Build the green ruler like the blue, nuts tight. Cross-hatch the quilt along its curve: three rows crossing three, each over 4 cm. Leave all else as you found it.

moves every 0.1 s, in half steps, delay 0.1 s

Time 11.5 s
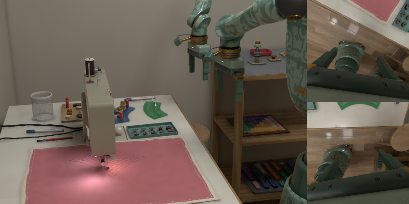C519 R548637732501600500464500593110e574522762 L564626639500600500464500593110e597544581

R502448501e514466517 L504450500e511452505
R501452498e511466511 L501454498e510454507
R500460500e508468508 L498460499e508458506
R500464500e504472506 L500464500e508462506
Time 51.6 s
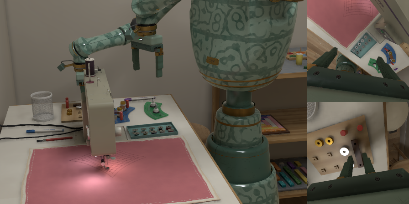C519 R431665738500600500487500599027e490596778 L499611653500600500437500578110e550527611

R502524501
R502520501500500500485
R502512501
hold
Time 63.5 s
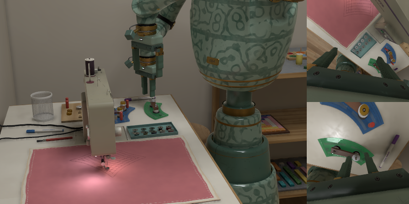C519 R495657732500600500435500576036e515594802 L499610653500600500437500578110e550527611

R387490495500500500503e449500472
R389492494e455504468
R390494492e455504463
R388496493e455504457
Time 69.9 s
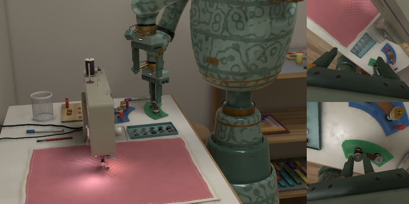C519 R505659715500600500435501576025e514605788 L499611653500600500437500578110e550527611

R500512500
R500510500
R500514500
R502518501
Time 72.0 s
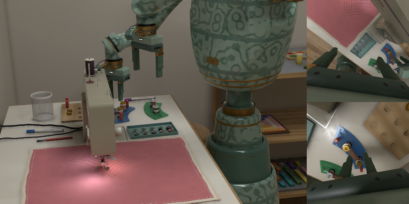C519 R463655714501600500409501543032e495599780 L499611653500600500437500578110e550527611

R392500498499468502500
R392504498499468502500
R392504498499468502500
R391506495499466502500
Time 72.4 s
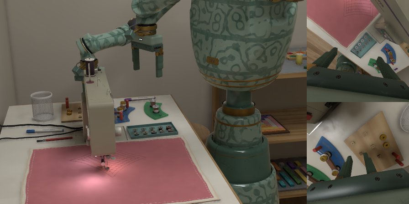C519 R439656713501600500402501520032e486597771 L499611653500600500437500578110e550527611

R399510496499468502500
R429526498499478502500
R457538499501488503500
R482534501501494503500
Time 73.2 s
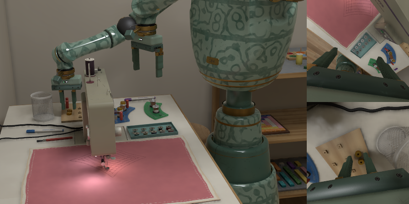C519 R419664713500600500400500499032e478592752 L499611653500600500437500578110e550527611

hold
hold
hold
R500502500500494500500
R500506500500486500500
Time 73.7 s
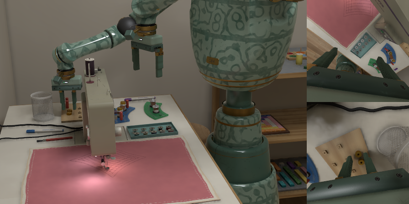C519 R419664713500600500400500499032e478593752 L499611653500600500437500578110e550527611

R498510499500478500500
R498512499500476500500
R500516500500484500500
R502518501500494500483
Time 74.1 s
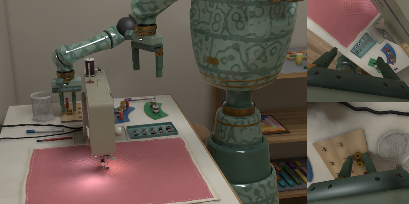C519 R419666713500600500401500485032e477592751 L499611653500600500437500578110e550527611

R502512501500498500500
hold
hold
R500498500
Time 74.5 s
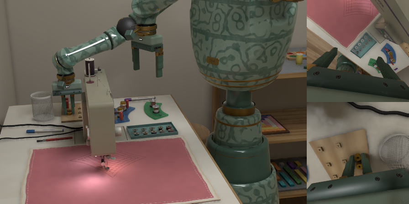C519 R419669713500600500402500482019e478592749 L499611653500600500437500578110e550527611

R500478500500500500495
R502454501
R518436503
R537430509500494500500
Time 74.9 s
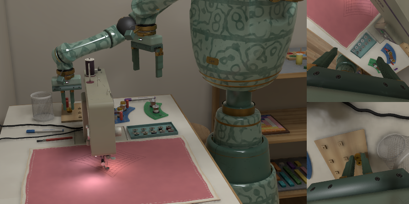C519 R419662713500600500402500482019e477592752 L499611653501600500437500578110e550527611

R566450517500458500500
R594476525501420498500
R606492526501402498500
R610494527499398497500
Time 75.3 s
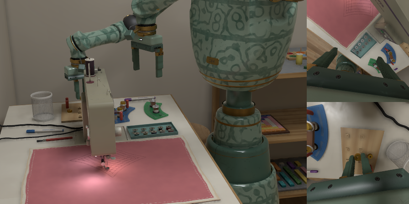C519 R435654716499600500416499446019e482593769 L499611653501600500437500578110e550527611

R610496527500398496500e531488576
R608498527502396496500e530484567
R602500526501396498500e525480559
R596502524501396498500e521478552
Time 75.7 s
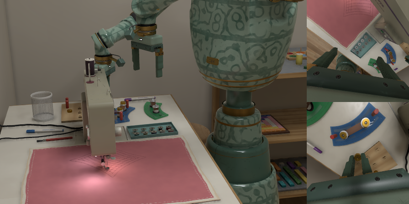C519 R457653722499600500475500403019e488591785 L499610653501600500437500578110e550527611

R593504522501396498500e518478545
R588502522501398498500e516476539
R588504522501398498500e514476534
R590506523501398498500e513478530
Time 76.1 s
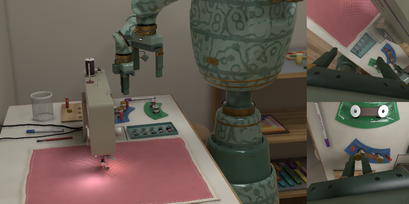C519 R477653727499600500548500412019e492586796 L499611653501600500437500578110e550527611

R588506522501400498500e513482525
R586506522501398498500e510484522
R575510517501400498500e509490515
R563514516501404498500e507494509
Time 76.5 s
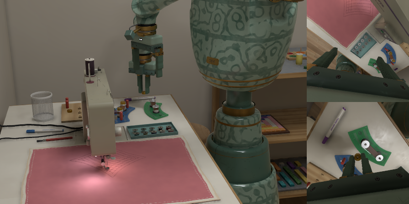C519 R495655732499600500595501469019e495582801 L499611653501600500437500578110e550527611

R537514509501440498500
R514514504501478498500
R502510501
hold
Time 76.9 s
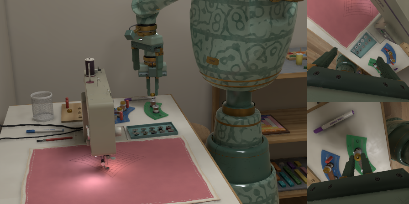C519 R502658733500600500600500505019e496582802 L499611653500600500437500578110e550527611

hold
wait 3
R498500499
hold
R501498498
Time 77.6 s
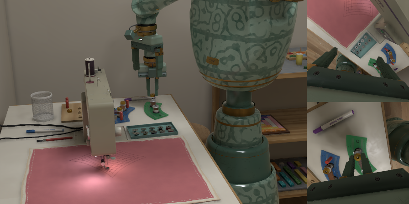C519 R502658733500600500600500504019e497582802 L499611653500600500437500578110e550527611

hold
hold
R502506501500500500490
R503510499
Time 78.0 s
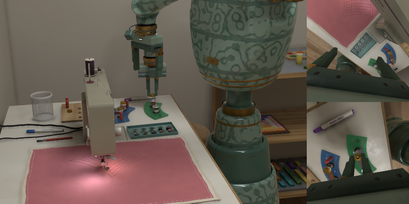C519 R502658733500600500600500504019e497582802 L499611653500600500437500578110e550527611

R503512499
R500510500
R500514500
R502516501500508500500
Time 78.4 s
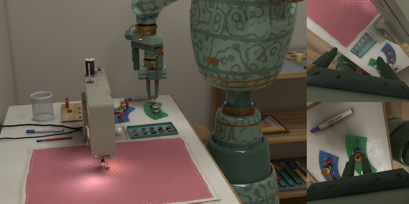C519 R502660733500600500600500504019e497583802 L499611653500600500437500578110e550527611

R502510501499546502500
R502510501499586502500e528518505
R502510501500608500500e537524505
R502510501500614500500e540526504
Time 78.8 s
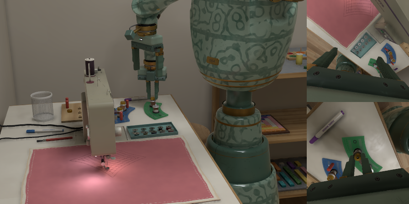C519 R502661733500600500596500473019e500585802 L499611653500600500437500578110e550527611

R504510502499614502500e542526503
R504510500499612502500e547528503
R504510500500614500500e550530500
R504510500500616500500e556534496
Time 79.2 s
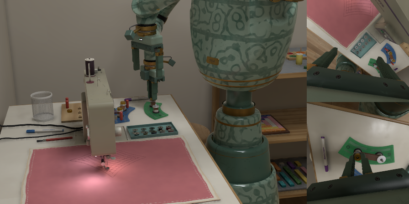C519 R501661733499600500546500411019e508589803 L499611653500600500437500578110e550527611

R505510498500612500500e561534494
R505510498498612499500e565534491
R504510500500614500500e569534486
R505510498500614500500e574536479
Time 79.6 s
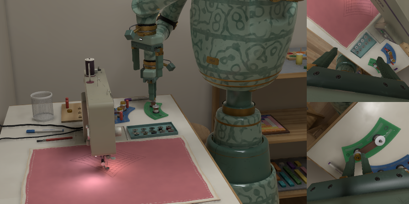C519 R501661733500600500465500406019e520596802 L499610653500600500437500578110e550527611

R505510498500614500500e576536474
R505510498498614499500e580536466
R505510498497614501500e583534459
R505510498499614502500e582532450
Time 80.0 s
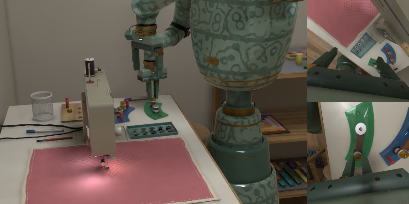C519 R501661733500600501408500462019e535603797 L499611653500600500437500578110e550527611

R503510497500614500500e582530439
R503510497498612499500e579526432
R503510497498614499500
R503510497498614499500
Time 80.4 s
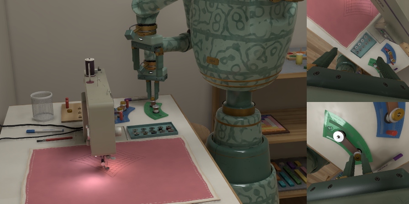C519 R502661733499600500409499542019e552609785 L499610653500600500437500578110e550527611

R503510497500614500500
R503512497500614500500e550506423
R503512497500614500500e524502458
R503512497500614500500e508500486
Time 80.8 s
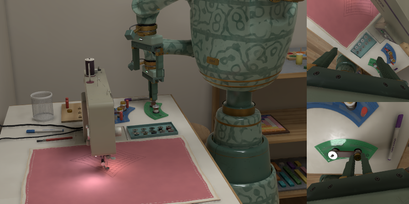C519 R502661733499600500469499595019e565612768 L499610653500600500437500578110e550527611

R503512499498614499500e498500504
R503512499498606499500e502500501
R503512499498568499500e503500499
Re501498503
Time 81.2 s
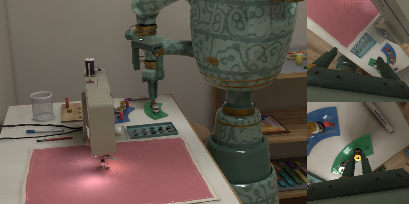C519 R502661733499600500548500588019e566612765 L499611653500600500437500578110e550527611

hold
hold
R504512500501500498511
hold
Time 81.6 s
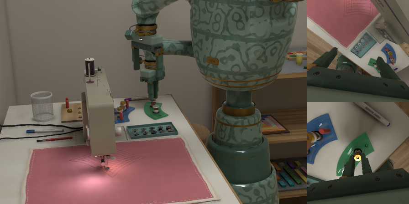C519 R501661733499600500557501582018e566612765 L499610653500600500437500578110e550527611

hold
R499498502
R500496500500494500500
R498494499500454500500
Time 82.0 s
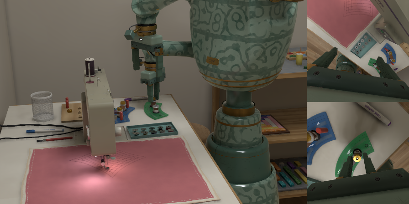C519 R502663733500600500557500582029e566612765 L499610653500600500437500578110e550527611

R497492501498412499500e453494575
R499494502498390499500e436488594
R499496502498388499500
R500498500500388500500
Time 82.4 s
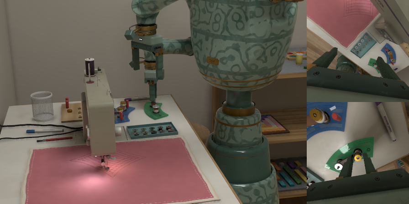C519 R502662733500600500507500600029e558611778 L499611653500600500437500578110e550527611

R500500500501386498500
R499500502499388497500
R497500501499388497500
R498500499498388499500
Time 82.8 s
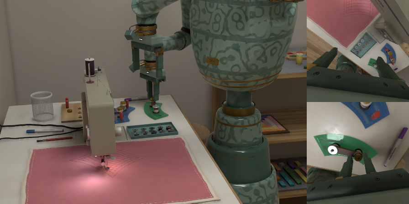C519 R502662733500600500430500572029e542606793 L499610653500600500437500578110e550527611

R500500500500388500500
R499498502501386498500e428466526
R497498501501386498500
R498500499499388497500
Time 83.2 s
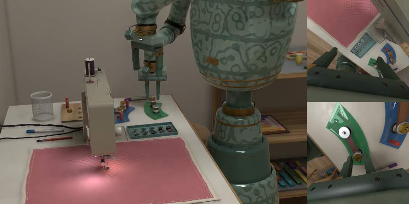C519 R501662733500600500400500496029e525598801 L499610653500600500437500578110e550527611

R500500500499388497500e441470510
R500498500498388499500
R500498500498388499500
R498498499500386500500e454474500
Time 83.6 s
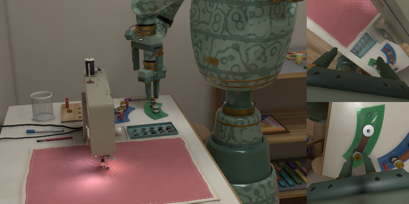C519 R501662733500600500435500424029e512592803 L499611653500600500437500578110e550527611

R498500499501386498500
R500500500501388498500
R499498502501388498500e468480497
R498498499499386497500
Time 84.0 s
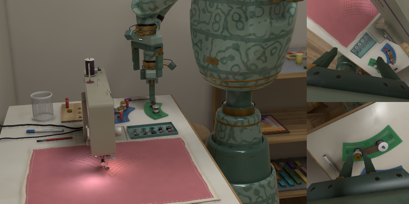C519 R501662733500600501513501401029e502587802 L499611653500600500437500578110e550527611

R500498500499394497500
R500500500500434500500
hold
hold
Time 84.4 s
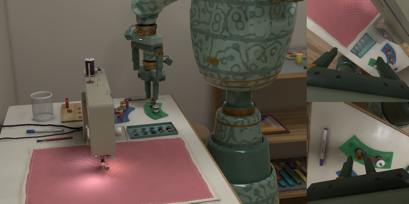C519 R501662733500600500574500433029e497583801 L499611653500600500437500578110e550527611

hold
R504498500
R510498498500500500471
hold
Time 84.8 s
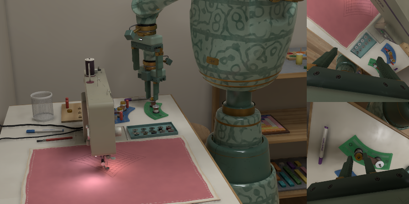C519 R501662733500600500575500434028e497583801 L499611653500600500437500578110e550527611

hold
hold
R500502500500508500500
R500504500500548500500
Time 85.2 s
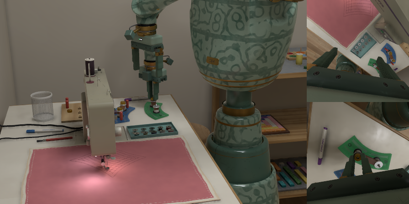C519 R502662733500600500575500434019e498584801 L499611653500600500437500578110e550527611

R500508500499590502500e528518505
R500508500499614502500e539524506
R500508500499616502500e542526505
R500508500499618502500e542528503
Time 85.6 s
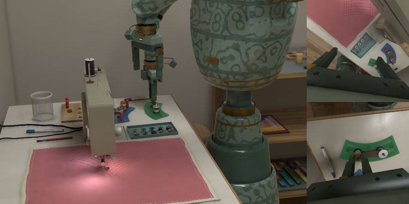C519 R502662733500600500520500402019e502586802 L499610653500600500437500578110e550527611

R500510500499618502500e547528503
R500510500500620500500e553530499
R501510498500620500500e558532496
R499510497499618502500e561534494
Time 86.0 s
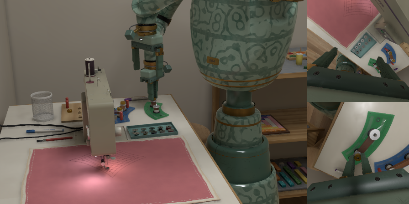C519 R502662733500600500439500421019e511591803 L499610653500600500437500578110e550527611

R499510497499618502500e566536489
R499510497499618502500e572538483
R498510499500618500500e577538476
R498510499499620502500
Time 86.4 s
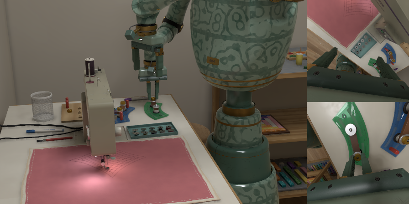C519 R502662733500600500400500494019e524598801 L499611653500600500437500578110e550527611

R498510499499618502500
R498510499499618502500
R498510499499618502500e585534443
R498510499499618502500
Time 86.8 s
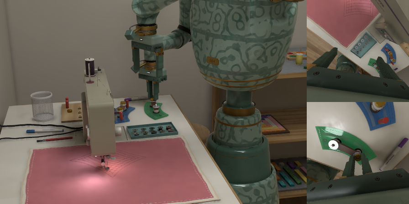C519 R502662733500600500431500572019e540605794 L499610653500600500437500578110e550527611

R496510498500618500500
R496510498502620501500
R496510498502620501500
R498510499501618503500
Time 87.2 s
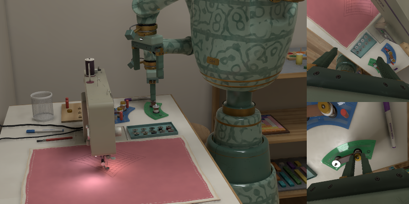C519 R501662733500600500509500600019e557611778 L499610653500600500437500578110e550527611

R497510501502620501500e534504447
R497510501500618500500e508500486
R497510501500618500500e501500498
R497510501502618501500e499500502
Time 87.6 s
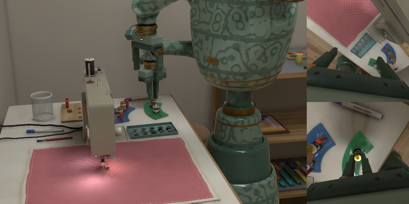C519 R501662733500600500582500558019e565612765 L499610653500600500437500578110e550527611

R497510501502610501500e499500502
R499510502500570500500
R499510502500528500500e499500502
hold
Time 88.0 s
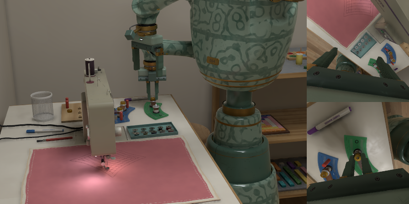C519 R501662733500600500600500499019e566612764 L499611653500600500437500578110e550527611

hold
R499510502500500500511
hold
hold
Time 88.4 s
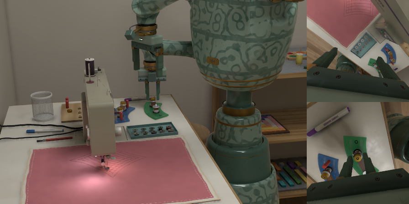C519 R501663733500600500600500497030e566612764 L499611653500600500437500578110e550527611

hold
R500498500500492500500
R500494500500452500500e493500512
R500490500500408500500
